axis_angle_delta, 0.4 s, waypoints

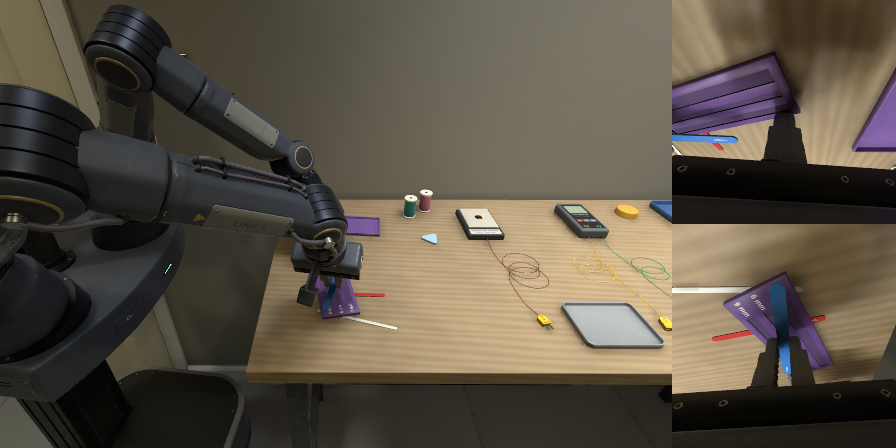R 543 11 46, 4 44 -90, -100 8 0, 11. L 541 139 22, 44 -6 -90, 13 99 0, 0. Camera 614 -520 515, -10 84 -54, 99 12 0

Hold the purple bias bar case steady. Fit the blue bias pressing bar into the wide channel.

right position: -1.8 2.3 -0.8; rotation: 0.00 0.00 1.00 19.6; gripper: 0.0
left position: 0.0 0.0 -0.2; rotation: -0.36 0.93 0.02 0.1
